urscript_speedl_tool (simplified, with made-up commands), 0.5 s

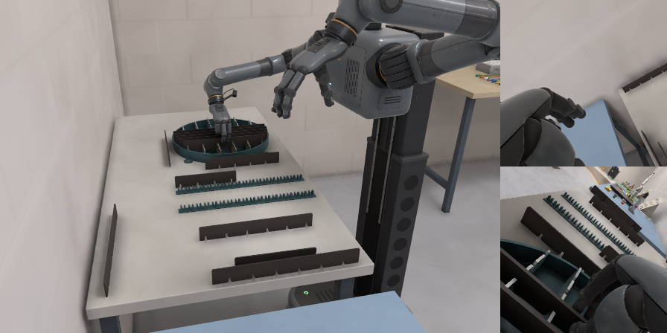R -104 658 1616, 0 100 -5, 28 -5 -96, 9, tips 16 34 123, 25 60 124, 6 60 125, -14 42 57. L 109 271 844, 0 100 -1, 91 1 41, 96, tips 17 13 122, 29 -106 123, 6 -107 125, -18 -107 121. Base. Camera 725, 0 44 90, 100 0 0

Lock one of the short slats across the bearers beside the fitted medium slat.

right: speedl(in_tool([0.009, 0.044, -0.076, 0.02, 0.00, 0.00]), a=5)
right: rq_move(225)
right: set_thumb([0.002, -0.002, 0.002])
right: set_index([0.000, 0.002, 0.000])
right: set_middle([0.000, 0.003, 0.000])
right: set_ring([0.000, -0.003, 0.018])
left: speedl(in_tool([0.000, 0.000, 0.000, 0.00, 0.00, 0.00]), a=5)
left: rq_move(0)
left: set_thumb([0.000, 0.000, 0.000])
left: set_index([0.000, 0.000, 0.000])
left: set_middle([0.000, 0.000, 0.000])
left: set_ring([0.000, 0.000, 0.000])
set_base([0.000, 0.000, 0.000])
